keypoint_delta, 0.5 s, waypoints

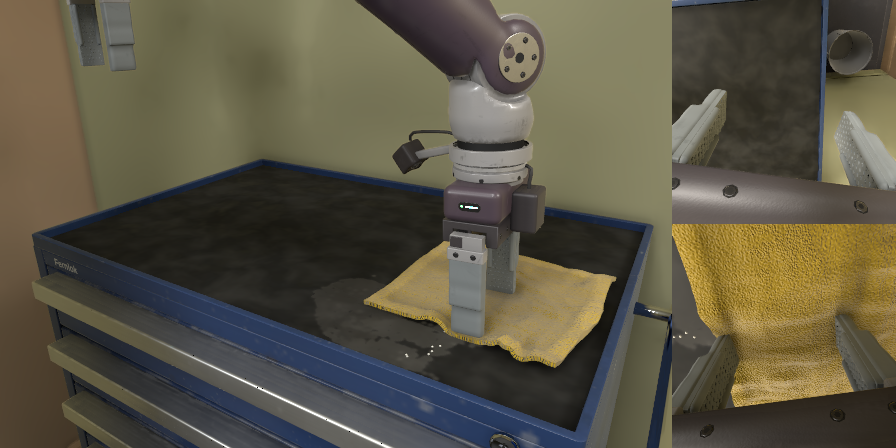R 140 258 455, 5 100 -3, 55 0 83, 84. L -285 47 693, 0 100 0, -66 0 75, 94. Camera 274, -1 36 93, 100 1 0

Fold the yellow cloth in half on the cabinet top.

R463505459489501506489501506 L500500500
